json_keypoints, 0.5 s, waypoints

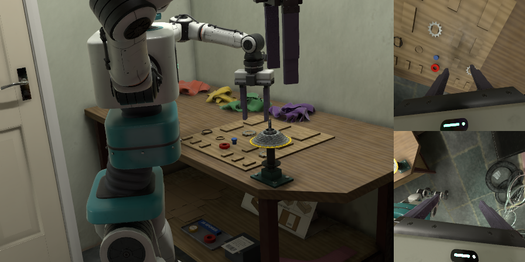R 333 -426 460, 0 0 -100, 0 -100 0, 128. L 409 340 132, -1 0 -100, 88 -47 -1, 67. Base. Camera 136 -1299 650, 4 95 -32, 99 -6 -8
{"right": {"points": [332.5, -425.5, 580.3, 332.7, -351.5, 460.3, 332.6, -499.5, 460.3]}, "left": {"points": [410.0, 339.9, 251.7, 447.2, 319.3, 131.4, 370.8, 359.9, 131.9]}, "base": [0.0, 0.0, 0.000]}

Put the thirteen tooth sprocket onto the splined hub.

{"right": {"points": [332.6, -425.4, 580.4, 332.7, -351.6, 460.3, 332.7, -499.6, 460.5]}, "left": {"points": [409.8, 504.8, 170.4, 447.3, 484.8, 50.1, 370.8, 525.1, 50.7]}, "base": [-0.1, 0.0, 0.000]}
